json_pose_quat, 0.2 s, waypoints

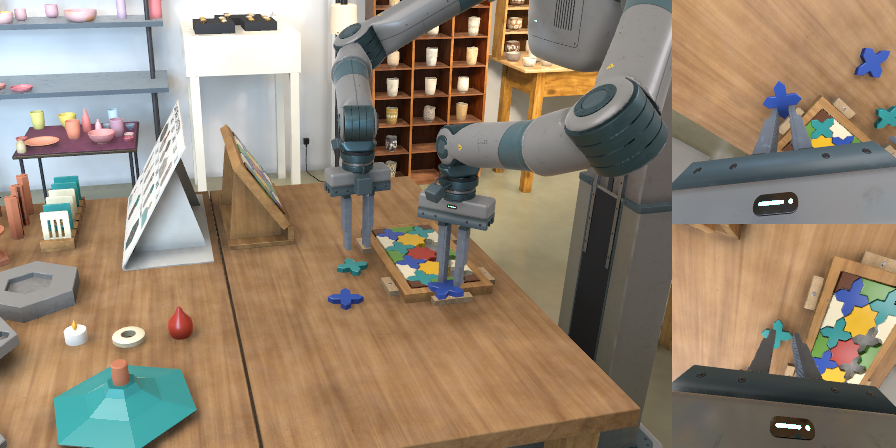R 525 -7 58, -1 0 -100, -100 -8 1, 31. L 406 220 74, 0 0 -100, 74 -68 0, 19. Base. Camera 893 1299 683, -22 -89 -40, -97 24 1
{"right": {"position": [0.525, -0.007, 0.058], "rotation": [0.004, 0.736, -0.677, -0.003], "gripper": 0.031}, "left": {"position": [0.406, 0.220, 0.074], "rotation": [0.002, -0.916, -0.401, -0.001], "gripper": 0.019}, "base": [0.000, 0.000, 0.000]}

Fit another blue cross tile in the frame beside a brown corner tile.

{"right": {"position": [0.540, -0.017, 0.050], "rotation": [-0.001, 0.739, -0.674, -0.002]}, "left": {"position": [0.359, 0.163, 0.074], "rotation": [0.003, -0.984, -0.181, 0.003], "gripper": 0.000}}
